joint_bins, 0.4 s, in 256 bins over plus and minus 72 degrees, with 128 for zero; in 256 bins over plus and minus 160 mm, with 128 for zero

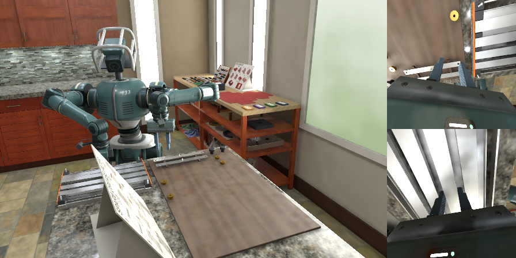R joints 105 -3 -116 69 -67 73 131, 492 53 953, 1 -2 -100, -92 -40 0, 29. L joints 114 63 -104 109 -78 94 45, 421 299 1048, 0 0 -100, 0 -100 0, 36. Torso joints 401. Base. Camera 1549 550 1524, -94 -10 -33, -9 100 -3

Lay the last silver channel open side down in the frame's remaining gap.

127 129 128 128 128 127 127 0 128 128 128 128 128 128 128 84 128 128 128 128
